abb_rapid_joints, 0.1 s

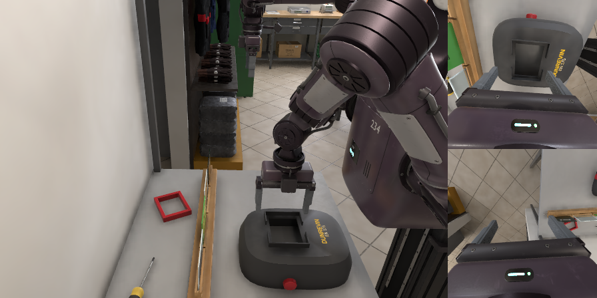R joints 5 142 -13 90 -83 53 83, 350 -535 355, 1 2 -100, -2 100 2, 110. L joints 139 9 -114 129 -47 28 120, 296 -3 161, 0 0 -100, -100 1 0, 104. Torso joints 678. Base. Camera 440 609 666, 0 -87 -49, -100 -1 1
T_ROB_R: MoveAbsJ [4.5,142.0,-13.4,89.7,-83.3,52.9,83.4], vmax, fine, tool0;
T_ROB_R: g_MoveTo 110.0;
T_ROB_L: MoveAbsJ [138.7,8.6,-114.4,128.9,-47.5,27.9,120.0], vmax, fine, tool0;
T_ROB_L: g_MoveTo 104.0;
Set_torso [678.2];
Set_base [0.0,0.0,0.0];

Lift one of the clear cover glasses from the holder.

T_ROB_R: MoveAbsJ [6.8,140.0,-15.9,90.2,-81.9,52.9,79.0], vmax, fine, tool0;
Set_base [-0.2,0.1,0.0];
